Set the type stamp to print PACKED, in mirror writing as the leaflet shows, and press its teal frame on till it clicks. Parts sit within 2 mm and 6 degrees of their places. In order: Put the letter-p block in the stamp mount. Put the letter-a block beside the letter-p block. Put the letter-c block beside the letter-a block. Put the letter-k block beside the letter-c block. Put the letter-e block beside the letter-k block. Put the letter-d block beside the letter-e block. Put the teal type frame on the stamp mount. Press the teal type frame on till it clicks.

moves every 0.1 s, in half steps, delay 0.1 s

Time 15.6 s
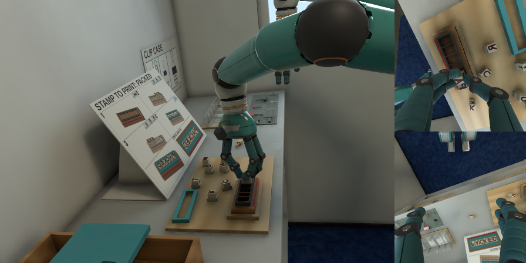C520 R562559496500600500451500413126t500425646i512574647m488574647e617512546 L515597427503600491421508561008t500513645i512492644m488485647e548518367

L497506497
L499504499503500500500t500495498m500509497
Lt500498499m500503499
L500502500t500501500i500499500m500499500
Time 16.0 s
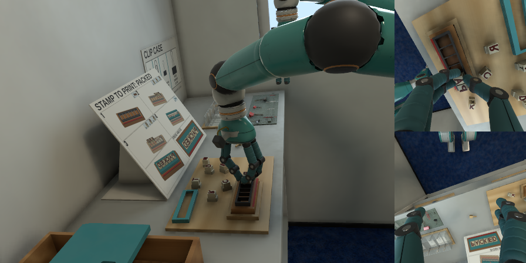C520 R562559497500600500451500413126t500425646i512574647m488574647e617512546 L515598426505600497421506562008t500513645i512492644m488485647e548519366

Lt500502500i500498500m500498500
Lt500503500i500496500m500497500
Lt500504500i500495500m500496500
Lt500506500i500491501m500495499
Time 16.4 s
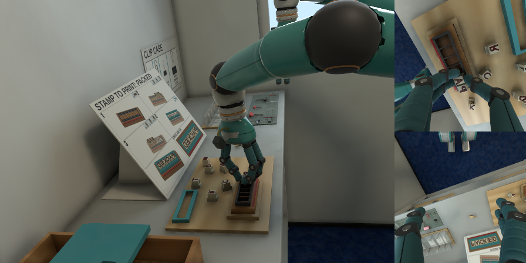C520 R562559496500600500451500413126t500425646i512574647m488574647e617512546 L515598426504600497421505561013t500516645i512490644m488482647e548519366

Li500492501m500497499
Li500493501
Li500496501
hold
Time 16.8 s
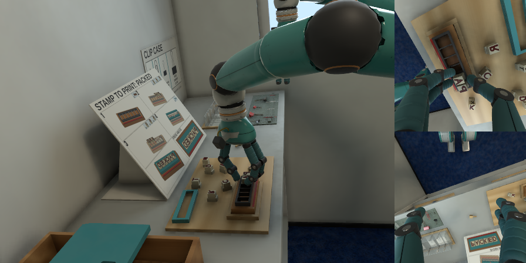C520 R562559496500600500451500413126t500425646i512574647m488574647e617512546 L515598426504600497421505561023t500521645i512482645m488479646e548519366

hold
L500478500i500499501m500501500
L500458500500498500500
L494466503500486500500
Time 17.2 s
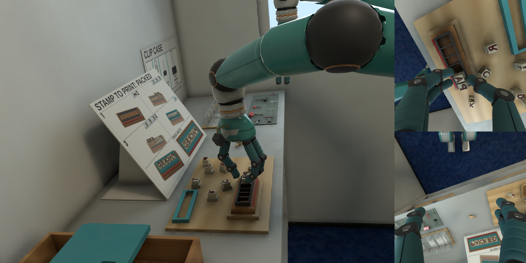C520 R562559496500600500451500413126t500425646i512574647m488574647e617512546 L515595426504600497421505561025t500521645i512480646m488479646e548519365

L490486507500470500500
L483496514501450501500e497488517
L478498518500434503500e495488521
L477498519500426503500
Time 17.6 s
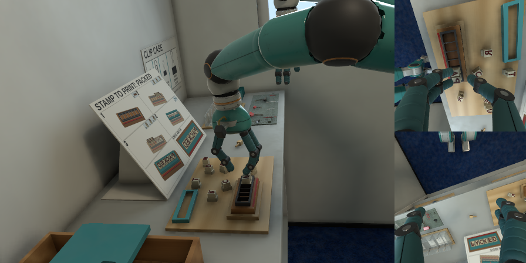C520 R562559496500600500451500413126t500425646i512574647m488574647e617512546 L512592428504600499407504537025t500521645i512480647m488480646e549517367

L477500519500424503500
L477500519499424504500
L477502519499424504500
L477508519500426503500
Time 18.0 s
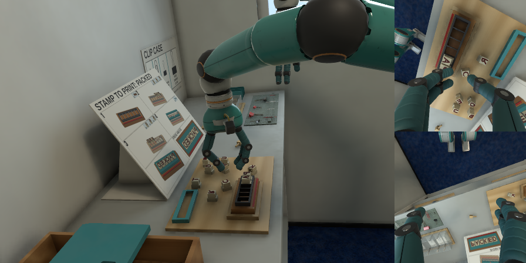C520 R562559496500600500451500413126t500425646i512574647m488574647e617512546 L507591433501600500404501474025t500521645i512480647m488480646e546516373

L480516517500434503500e492496527
L484526512499450501500
L490530510499468501500
L496522504499484501500
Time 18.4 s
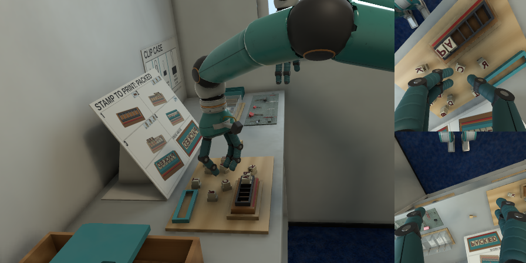C520 R562559496500600500451500413126t500425646i512574647m488574647e617512546 L503595436500600500419500441025t500521645i512480647m488480646e545516377

hold
hold
hold
L500514500
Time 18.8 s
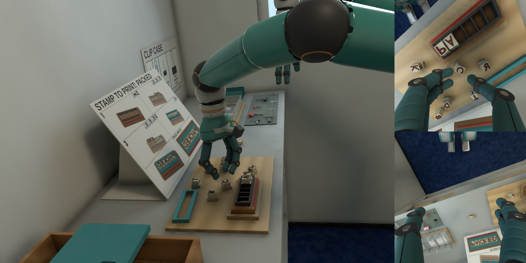C520 R562559496500600500451500413126t500425646i512574647m488574647e617512546 L503597436500600499422499438025t500521645i512480647m488480646e544517378

L500530500501502499500
L501530499
L501520499t500497500i500505500m500504500
L501510501t500496500
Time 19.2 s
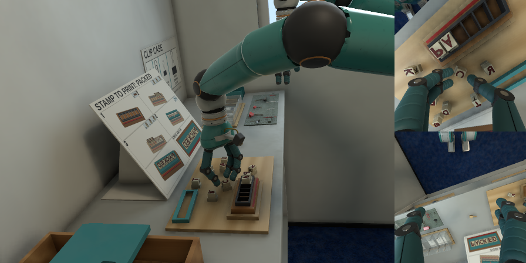C520 R562559496500600500451500413126t500425646i512574647m488574647e617512546 L503603436500600500421500438024t500521645i512480647m488480646e543519379

Lt500496500i500505500m500504500
Lt500496500i500506500m500505500
Lt500496500
Lt500496500m500504500
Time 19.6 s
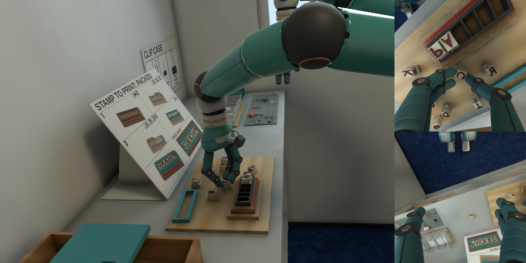C520 R562559496500600500451500413126t500425646i512574647m488574647e617512546 L503603437500600500421500438015t500517645i512485647m488485646e543519379

Lt500499500i500502499m500501500
Lt500496498i500505498m500502499
Lt500493497i500507497m500504498
hold
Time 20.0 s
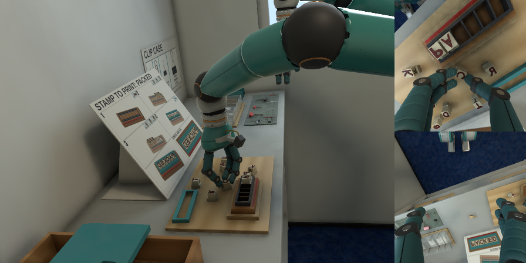C520 R562559496500600500451500413126t500425646i512574647m488574647e617512546 L503603437500600500421500438012t500516645i512486647m488488646e543519379

L500496500t500492498i500509497m500504499
L500468500t500493498
L500440500500502500500
L501438499501514501500i500511496
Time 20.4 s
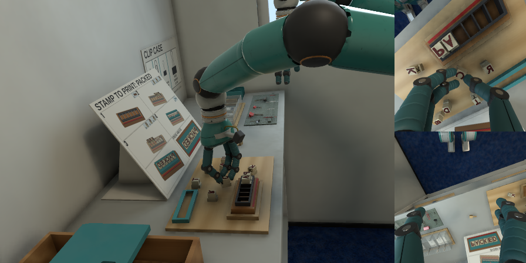C520 R562559496500600500451500413126t500425646i512574647m488574647e617512546 L503599436500600500421500438008t500514645i512486647m488492645e544518378

L503454494501532501500t500493497m500501499
L506472492503554500500
L509482489503572500500e507496482
L509490486503580500500e507500479
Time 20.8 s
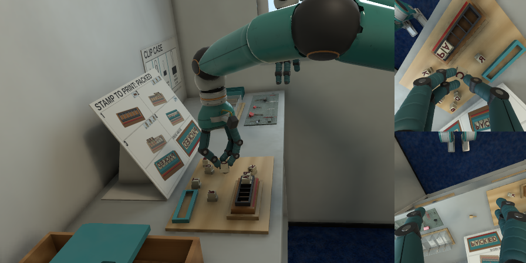C520 R562559496500600500451500413126t500425646i512574647m488574647e617512546 L505589435500600502404500472007t500514645i512486647m488493644e546515374

L510494487503582500500e506504480
L510500487504582499500e503508483
L509500489504584499500e505508482
L507502487503582497500e503508486
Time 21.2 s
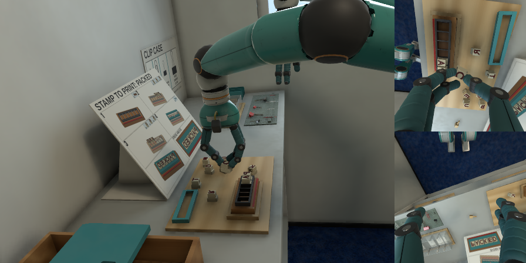C520 R562559496500600500451500413126t500425646i512574647m488574647e617512546 L507589432502600504406501533007t500514645i512486647m488493644e547517369

L510502487503582497500e500508492
L510500487503582497500e502504493
L509500489501582499500
L509500489500584497500
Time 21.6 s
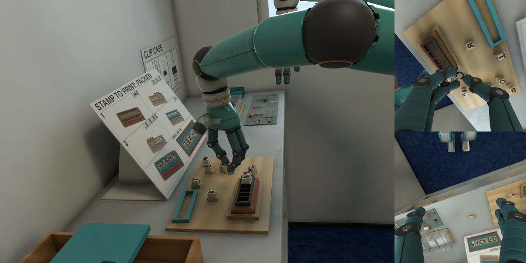C520 R562559496500600500451500413126t500425646i512574647m488574647e617512546 L509589430506600503436502577007t500514645i512486647m488493644e548518368

L509500489501582496500
L509500489500582494500
L510500487499582496500
L510500490500582497500e500496503
